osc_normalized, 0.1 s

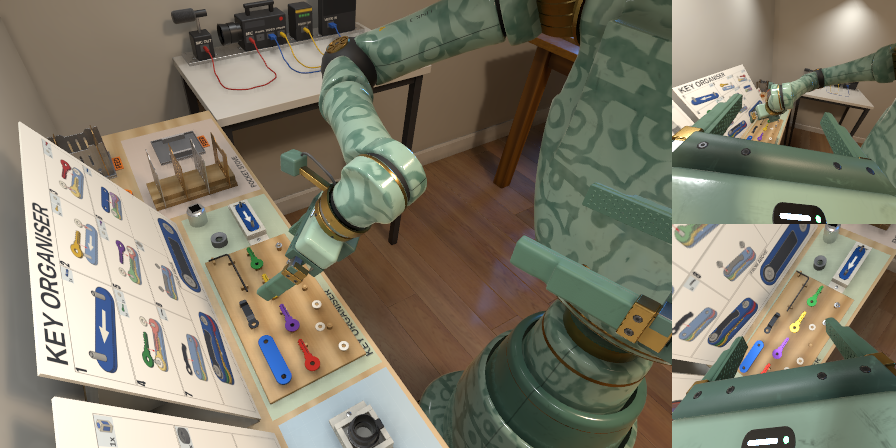R 469 -255 121, 43 -43 -79, -71 -70 0, 110. L 341 18 354, 21 -97 -7, -97 -21 -12, 110. Base. Camera 613 134 577, -37 -63 -69, -87 50 1

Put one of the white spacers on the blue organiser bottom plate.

[-0.016, 0.011, -0.031, 0.000, 0.000, 0.000, -1.00, 0.000, 0.000, 0.000, 0.000, 0.000, 0.000, -1.00, 0.000, 0.000, 0.000]
